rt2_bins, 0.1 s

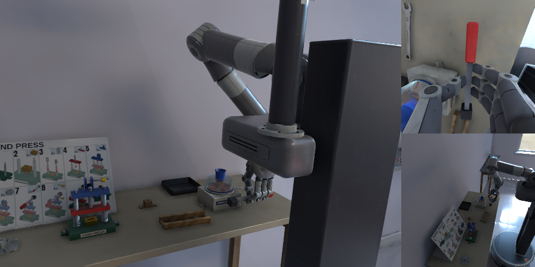R 421 -148 71, 22 3 -97, -97 -11 -23, 6, tips 0 -14 174, 30 15 178, 0 15 178, -30 15 178. Base. Camera -539 572 558, 88 -44 -20, -43 -90 5

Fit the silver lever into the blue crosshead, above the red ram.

0 127 113 130 128 128 125 255 128 128 128 128 128 128 128 128 128 128 128 128 128 128 128
